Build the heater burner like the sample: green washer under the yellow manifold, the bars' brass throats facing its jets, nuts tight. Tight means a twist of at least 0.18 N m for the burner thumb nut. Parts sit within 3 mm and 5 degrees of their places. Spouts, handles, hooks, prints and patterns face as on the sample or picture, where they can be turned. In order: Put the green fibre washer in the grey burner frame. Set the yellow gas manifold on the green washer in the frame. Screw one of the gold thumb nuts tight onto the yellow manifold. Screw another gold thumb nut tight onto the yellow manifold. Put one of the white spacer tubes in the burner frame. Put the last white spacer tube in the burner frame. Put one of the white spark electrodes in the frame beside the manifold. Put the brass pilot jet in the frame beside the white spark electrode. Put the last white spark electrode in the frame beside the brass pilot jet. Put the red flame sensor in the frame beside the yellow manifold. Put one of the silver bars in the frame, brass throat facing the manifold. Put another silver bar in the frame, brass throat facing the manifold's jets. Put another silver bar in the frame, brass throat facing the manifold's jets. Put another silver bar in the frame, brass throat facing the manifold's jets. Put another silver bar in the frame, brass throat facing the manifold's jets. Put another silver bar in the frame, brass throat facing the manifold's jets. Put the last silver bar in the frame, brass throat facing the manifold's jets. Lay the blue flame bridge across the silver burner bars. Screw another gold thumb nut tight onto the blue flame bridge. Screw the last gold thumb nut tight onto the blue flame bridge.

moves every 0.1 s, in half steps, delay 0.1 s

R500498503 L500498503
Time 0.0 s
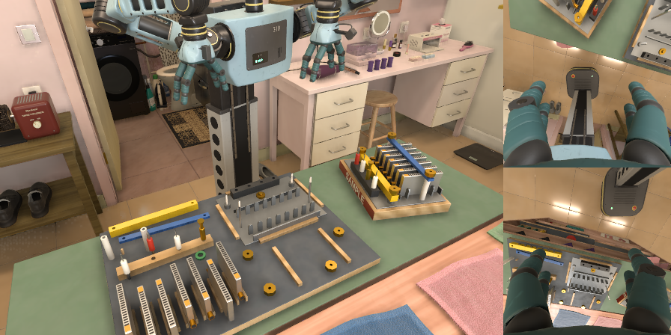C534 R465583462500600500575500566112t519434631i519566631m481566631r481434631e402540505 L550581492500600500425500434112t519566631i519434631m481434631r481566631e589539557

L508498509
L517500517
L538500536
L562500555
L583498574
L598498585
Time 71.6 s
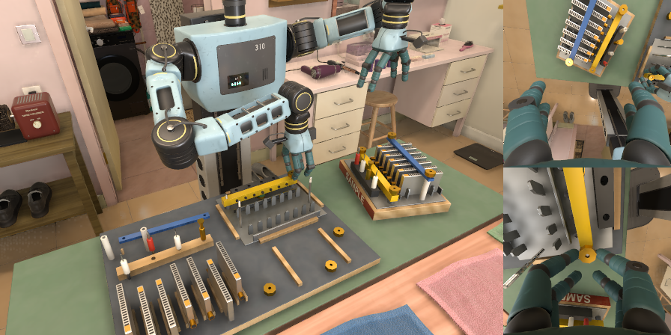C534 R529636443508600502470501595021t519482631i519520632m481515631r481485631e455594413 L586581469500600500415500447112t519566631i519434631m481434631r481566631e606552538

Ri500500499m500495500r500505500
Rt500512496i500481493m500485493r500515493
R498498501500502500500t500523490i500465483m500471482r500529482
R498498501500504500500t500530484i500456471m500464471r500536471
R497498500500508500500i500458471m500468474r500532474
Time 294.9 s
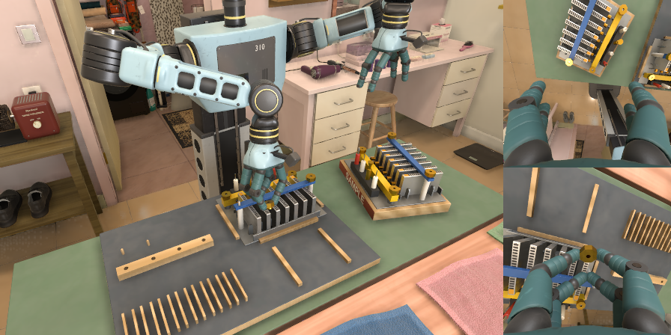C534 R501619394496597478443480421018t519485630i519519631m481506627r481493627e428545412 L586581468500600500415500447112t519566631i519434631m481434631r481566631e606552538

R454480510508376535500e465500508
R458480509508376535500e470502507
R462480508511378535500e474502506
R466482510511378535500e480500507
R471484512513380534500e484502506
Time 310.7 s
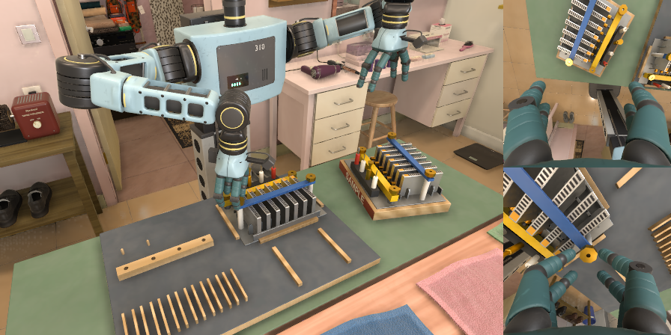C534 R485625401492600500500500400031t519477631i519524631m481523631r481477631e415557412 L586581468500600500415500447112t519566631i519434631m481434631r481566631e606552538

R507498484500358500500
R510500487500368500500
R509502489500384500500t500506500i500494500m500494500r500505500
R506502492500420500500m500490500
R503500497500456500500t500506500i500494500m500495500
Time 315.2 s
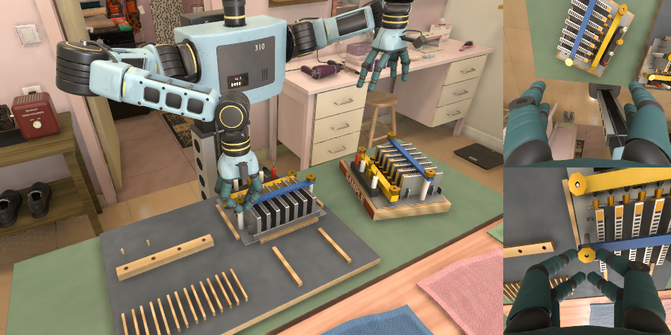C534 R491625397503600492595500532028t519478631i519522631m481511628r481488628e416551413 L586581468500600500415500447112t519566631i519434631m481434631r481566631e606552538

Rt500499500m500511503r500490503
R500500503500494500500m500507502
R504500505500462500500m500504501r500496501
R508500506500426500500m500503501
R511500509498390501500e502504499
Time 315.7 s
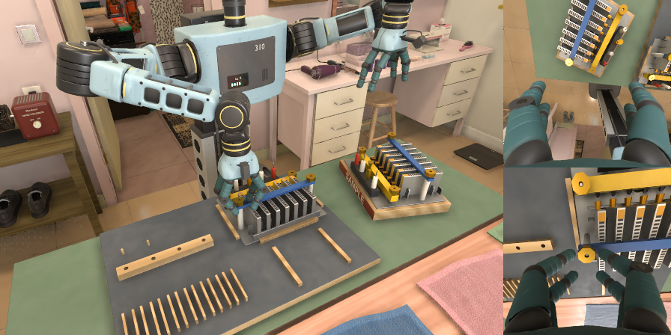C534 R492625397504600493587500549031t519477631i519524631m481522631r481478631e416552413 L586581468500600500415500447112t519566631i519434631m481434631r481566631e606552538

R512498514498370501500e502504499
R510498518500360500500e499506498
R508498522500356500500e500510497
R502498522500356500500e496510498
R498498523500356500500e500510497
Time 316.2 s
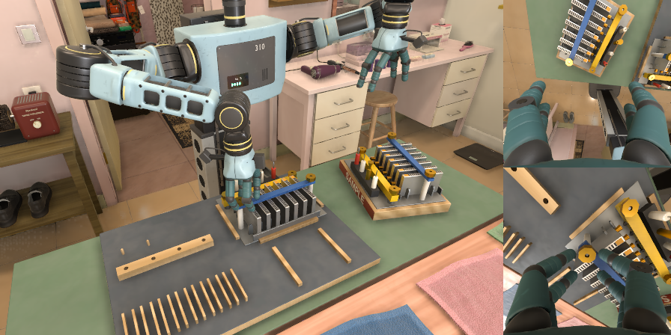C534 R494625401508600499503500600031t519477631i519524631m481523631r481477631e416553413 L586581468500600500415500447112t519566631i519434631m481434631r481566631e606552538

R494498521500356500500e500510497
R491500521500356500500e503506497
R487500516500356500500
R483500514500356500500
R481500511500354500500
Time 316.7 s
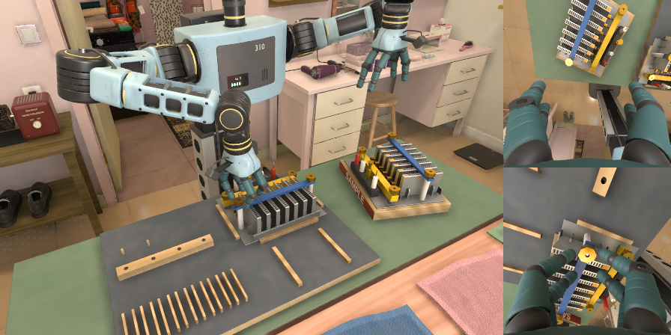C534 R492625404504600507413500550031t519477631i519524631m481523631r481477631e415555413 L586581468500600500415500447112t519566631i519434631m481434631r481566631e606552538

R478498508500354500500
R478500502500354500500e502502499
R479498500500356500500e504500499
R482500494500356500500e504496499
R482498491498356501500
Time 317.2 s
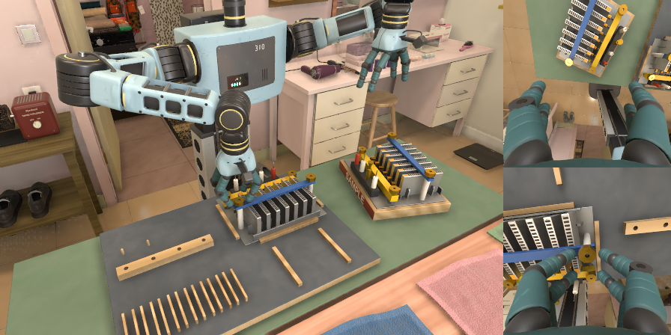C534 R488625405497600507411500455031t519477631i519524631m481523631r481477631e415556413 L586581468500600500415500447112t519566631i519434631m481434631r481566631e606552538

R486500486498356501500
R489500483498356501500
R493500482501356502500
R497498481501358502500e502500499
R501498483500366500500e500498500
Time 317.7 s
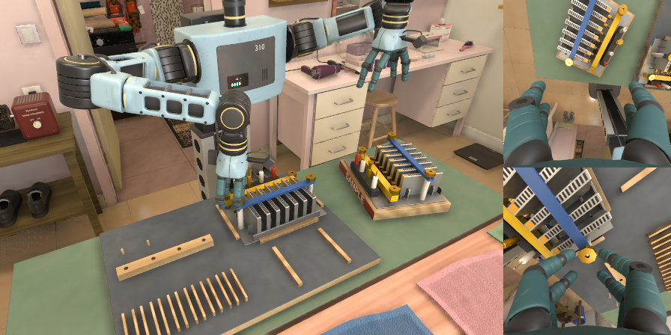C534 R485625401492600500498500400031t519477631i519524631m481523631r481477631e415557412 L586581468500600500415500447112t519566631i519434631m481434631r481566631e606552538

R503500485500384500500t500504500i500495500m500495500r500505500e500498500
R502500490500420500500
R500500497500456500500t500504500i500495500m500495500r500505500
Rt500504500i500495500m500495500r500505500
Rt500504500i500499500m500495500r500505500
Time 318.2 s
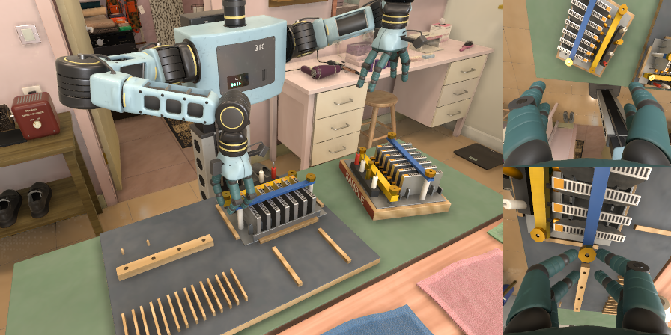C534 R486625398494600495561500421022t519481631i519520631m481518631r481483631e415557412 L586581468500600500415500447112t519566631i519434631m481434631r481566631e606552538

Rt500499500m500495500r500505500
Rt500499500m500495500r500505500
Rt500501500m500497500r500502500
Rt500511496i500483494m500486494r500513494
R498500501500502500500t500516494i500476490m500480490r500520490
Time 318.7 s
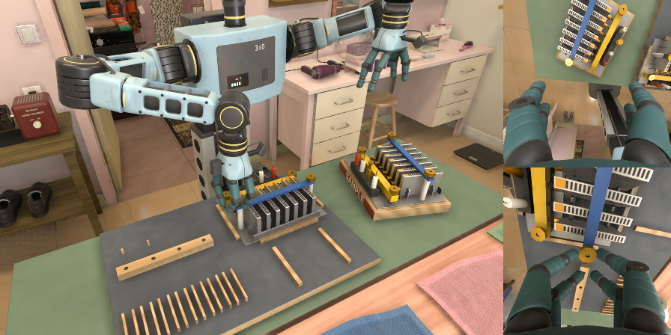C534 R486625398494600495561500421022t519482631i519520631m481512631r481488631e415557412 L586581468500600500415500447112t519566631i519434631m481434631r481566631e606552538

R500500503500504500500
R500498503500508500500t500515494i500476489m500486492
R498498504500516500500t500516494i500476489m500485491r500515492
R496498508500542500500i500475489m500484491
R495498512500572500500t500517493i500474488r500516491
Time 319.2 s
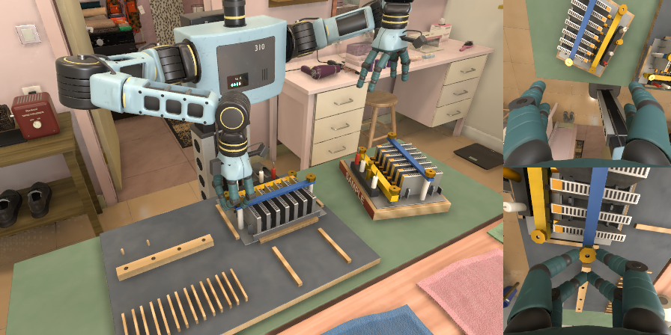C534 R486625399493600496552500415018t518484630i519518631m481505628r481494628e415557412 L586581468500600500415500447112t519566631i519434631m481434631r481566631e606552538

R496498517500600500500i500473487m500483490r500517490
R497498518500618500500t500520491i500469484m500479487r500521487e503492500
R501498520500628500500t500523489i500465480m500475483r500525483
R504498520500634500500t500525487i500462477m500472480r500528480
R508498519500634500500t500528485i500459473m500469476r500531477
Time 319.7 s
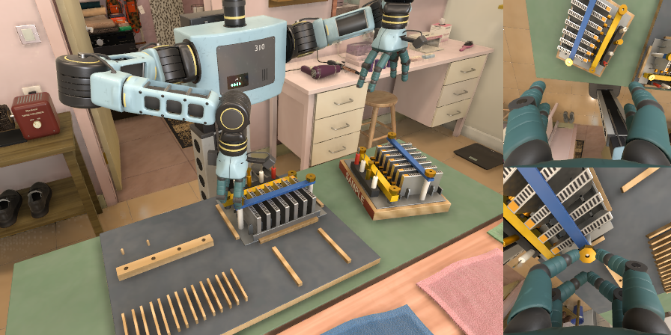C534 R485625402492600502480500402017t518484630i519517631m481505628r481495628e415557412 L586581468500600500415500447112t519566631i519434631m481434631r481566631e606552538

R510498518500634500500t501529484i500458471m500468474r500532475
R514498514500634500500r500532474e504496499
R515498511499634498500i500458470e501490502
R516498507499634498500
R518498503499632498500
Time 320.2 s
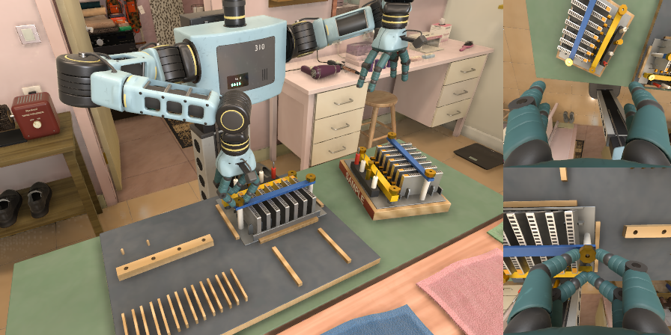C534 R489625405498600508403500475016t519485630i519517631m481505628r481495628e415556412 L586581468500600500415500447112t519566631i519434631m481434631r481566631e606552538

R518498500500632500500
R516498497500634500500
R516498494500634500500e503492500
R514498491499632498500e501490502
R509498489499624498500e504488502
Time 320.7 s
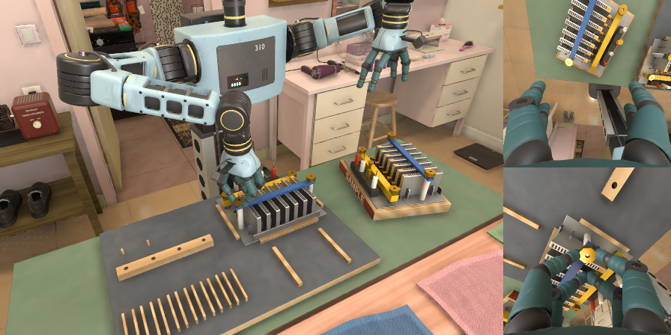C534 R492625404505600506420500560016t518485630i519517631m481505628r481495628e415556412 L586581468500600500415500447112t519566631i519434631m481434631r481566631e606552538

R507498489499610498500
R502498490500588500500
R502498493500568500500
R499498496500542500500
hold
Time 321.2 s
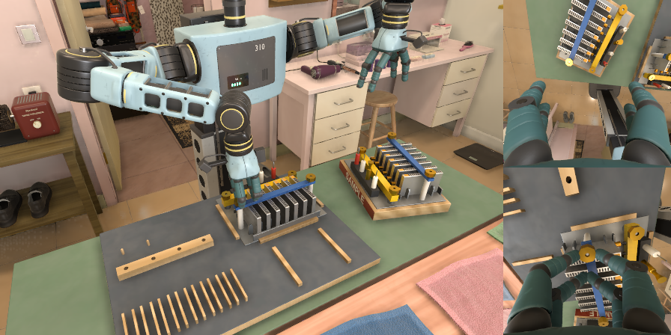C534 R495625402508600502477500597016t518485630i519517631m481505628r481495628e416554413 L586581468500600500415500447112t519566631i519434631m481434631r481566631e606552538

hold
R490498501
hold
R490498501500500500500
hold
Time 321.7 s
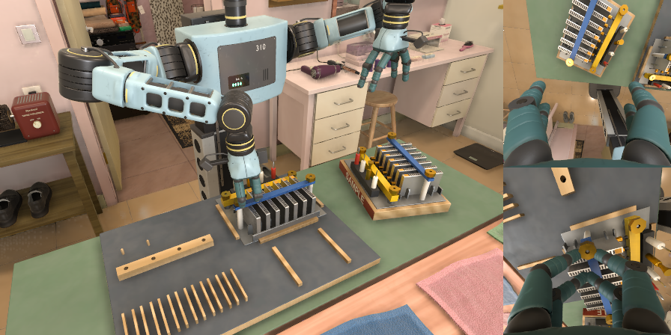C534 R495625402508600501483500598015t518485630i519516630m481505628r481495628e416554413 L587581469500600500415500447112t519566631i519434631m481434631r481566631e606552538

Rt500524487i500463477m500472479r500528479
R491498502500490500500t500511496i500483493m500487493r500513493
R490500503500480500500t500499500i500501500m500501500r500499500
R490500503498480501500t500497500i500503500m500503500r500497500
Rt500496500i500504500m500504500r500496500
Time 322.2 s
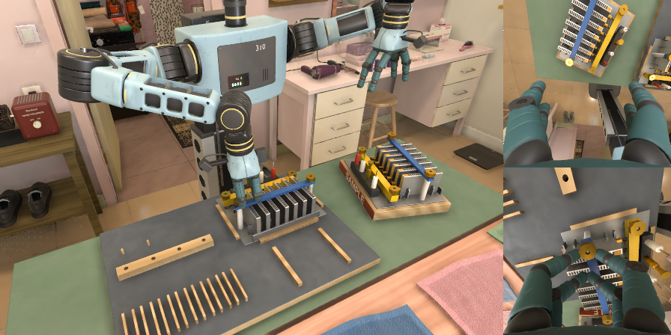C534 R494625402509600502475500597021t518483630i519519631m481507629r481493628e415554413 L586581469500600500415500447112t519566631i519434631m481434631r481566631e606552538

Rt501493500i500506500m500512501r500488501
Rt501492500i500507500m500513502r500487502
R500498503500498500500t500495500i500503500m500512502r500488502
Rt500500501i500499500
R500498503500496500500i500498500m500504501r500496501
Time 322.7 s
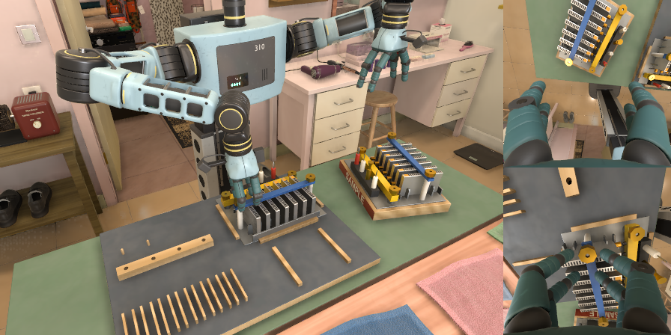C534 R494625402508600502473501596035t519474630i519525631m481520630r481480630e415554413 L586581468500600500415500447112t519566631i519434631m481434631r481566631e606552538

R497498505500466500500r500497501
R493498511500428500500t500501500
R492498512500424500500m500501500e500500500
R495498509500446500500
R497498505500470500500
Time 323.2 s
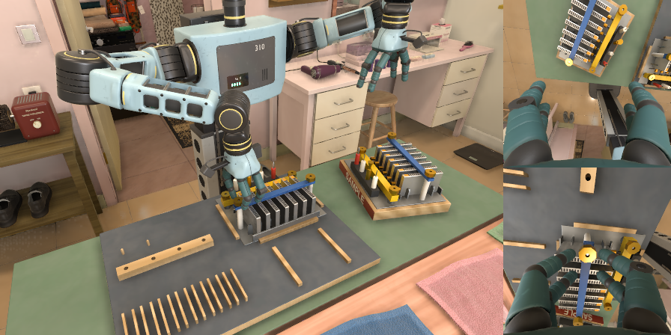C534 R493625403507600504439501579031t519477631i519524631m481523631r481477631e415555413 L586581468500600500415500447112t519566631i519434631m481434631r481566631e606552538

R497500505501478502500t500504500i500497500m500497500r500504500
R497500505501482502500t500505500i500495500m500495500r500505500
R498500504500486500500t500505500r500505500
Rt500505500i500496500m500495500r500505500
Rt500505500i500495500m500495500r500505500
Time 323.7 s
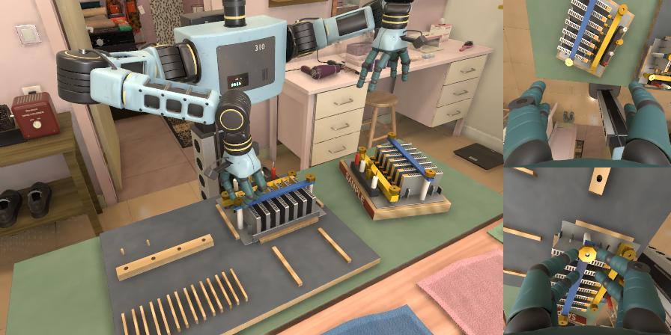C534 R493625404506600506429500571022t519482631i519520631m481518631r481482631e415555413 L586581468500600500415500447112t519566631i519434631m481434631r481566631e606552538

Rt500501500i500501500m500495500r500505500
Rt500500499i500501500m500495500r500505500
Rm500495500r500505500
Rt500506498i500493498m500495498r500506498
Rt500518493i500475489m500479489r500521489
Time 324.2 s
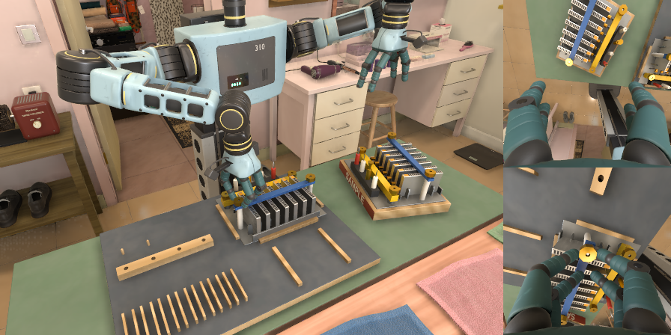C534 R493625404506600506429500571022t519482631i519521631m481512631r481488631e415555413 L586581468500600500415500447112t519566631i519434631m481434631r481566631e606552538

R498498501500504500500t500527486i500461477m500467477r500533476
R498498501500508500500t500530482i500457471m500466473r500533473
R498498501500512500500m500468475
R500498500500528500500t500529484r500531475
R500498497500546500500
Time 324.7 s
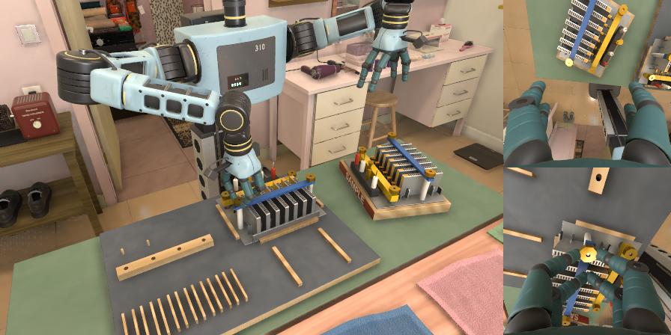C534 R493625404506600505435500576016t519485630i519518631m481505627r481496627e415555413 L586581468500600500415500447112t519566631i519434631m481434631r481566631e606552538

R502498496500556500500
R502498496500554500500
R500498497500540500500
hold
hold
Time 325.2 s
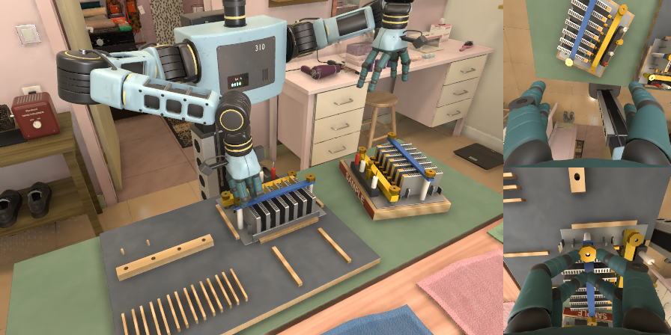C534 R494625402508600504462500592017t517485630i519518631m481505627r481496627e415555413 L586581468500600500415500447112t519566631i519434631m481434631r481566631e606552538

hold
R497498500498522501500
R499498498498536501500
R499498498499534498500e501492502
hold
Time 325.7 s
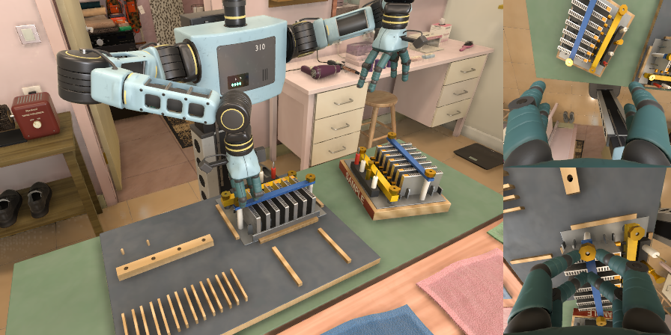C534 R495625402508600502476500597014t518486630i519516630m481505627r481496627e416554413 L587581469500600500415500447112t519566631i519434631m481434631r481566631e606552538

hold
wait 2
R490498501t501522489i499468482m500475483r500525483
R490496501t500508497i500488495m500491495r500509495
R490492501t500499500i500501500m500501500r500499500
R490488501t500497500i500503500m500503500r500497500
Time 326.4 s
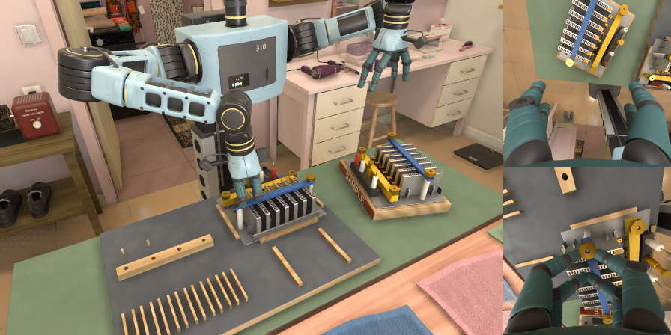C534 R495625402509600502479500598016t518485630i519517631m481506628r481495628e415554413 L587581469500600500415500447112t519566631i519434631m481434631r481566631e606552538

R490478501t500496500i500504500m500505500r500496500
R493466501t500499500i500501500m500506501r500494501
R498438501t501493500i500507500m500513502r500487502
R501412502t501481500i500519500m500525502r500474502
R501394502i500516500m500524502r500476502
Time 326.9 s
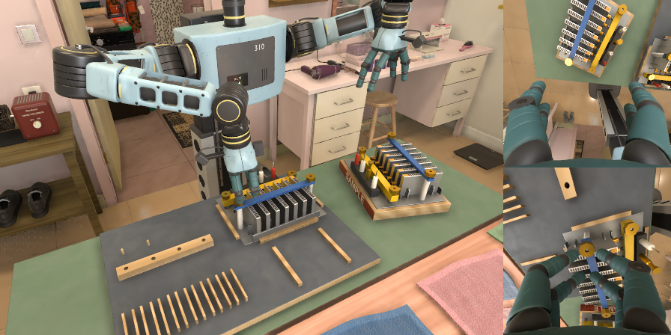C534 R493617402509600501479500598030t518477631i519523631m481516629r481485629e414551414 L586581468500600500415500447112t519566631i519434631m481434631r481566631e606552538

R500394503i500512500r500482501
R500412503t500496500m500509501
R500438503501500502500r500495500
R500466503
hold
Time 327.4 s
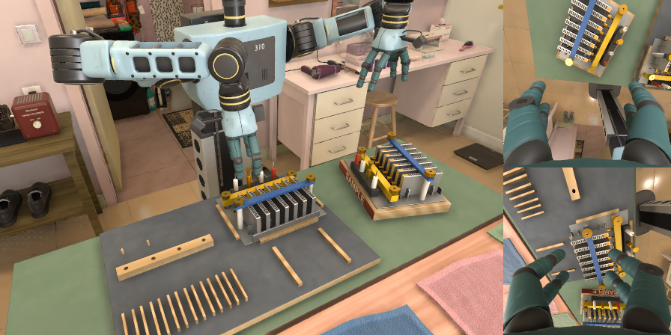C534 R494599402509600501479500598059t519462631i519538631m481537631r481464631e414547416 L586581468500600500415500447112t519566631i519434631m481434631r481566631e606552538

Rm500501500
hold
hold
hold
R498500501
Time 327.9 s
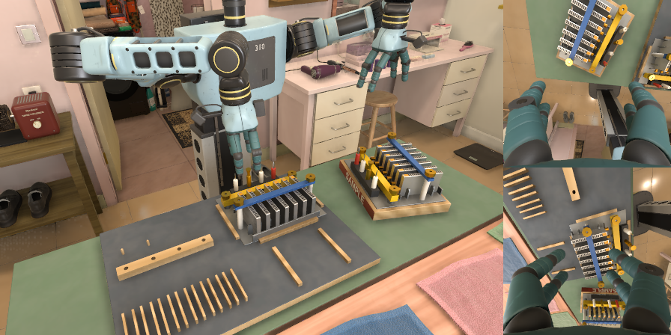C534 R494598402508600502479500598060t519462631i519538631m481538631r481462631e414546416 L586581468500600500415500447112t519566631i519434631m481434631r481566631e606552538

hold
hold
hold
hold
hold
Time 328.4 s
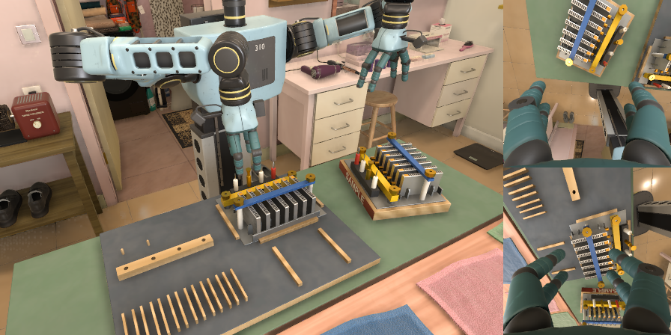C534 R494598402508600502479500598060t519462631i519538631m481538631r481462631e414547416 L586581468500600500415500447112t519566631i519434631m481434631r481566631e606552538

done
